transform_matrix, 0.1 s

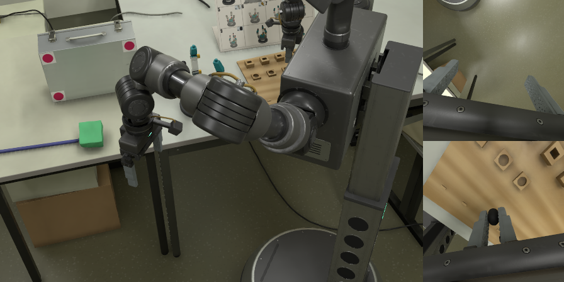R 319 -495 133, -1 0 -100, 16 -99 0, 17. L 359 455 483, 0 0 -100, 0 100 0, 110. Base. Camera -198 1213 1494, 31 -63 -71, -91 -42 -3
right matrix: 0.988 0.156 -0.007 0.319 0.156 -0.988 0.001 -0.495 -0.007 -0.002 -1.000 0.133; gripper: 0.017
left matrix: -1.000 0.000 0.000 0.359 0.000 1.000 0.001 0.455 0.000 0.001 -1.000 0.483; gripper: 0.110
base: 0.000 0.000 0.000

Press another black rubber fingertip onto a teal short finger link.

right matrix: 0.988 0.156 -0.009 0.369 0.156 -0.988 0.001 -0.463 -0.008 -0.002 -1.000 0.160; gripper: 0.000
left matrix: -1.000 0.000 0.000 0.359 0.000 1.000 0.000 0.455 0.000 0.000 -1.000 0.483
